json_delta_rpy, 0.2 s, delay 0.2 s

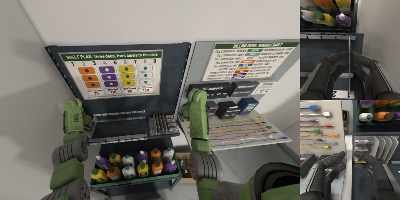R 555 -313 1112, 23 -6 -97, 1 100 -6, 20, tips 18 -18 146, 18 18 147, -18 18 147, -18 -18 147. L 605 406 1018, 0 -1 -100, 0 100 -1, 0, tips 18 4 146, 18 -8 145, -18 -7 146, -18 5 145. Base. Camera 119 -7 1688, 75 -8 -65, -11 -99 0

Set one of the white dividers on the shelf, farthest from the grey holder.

{"right": {"position": {"x": -0.2, "y": -0.3, "z": 0.0}}, "left": {"position": {"x": -0.3, "y": -0.4, "z": -0.1}}}
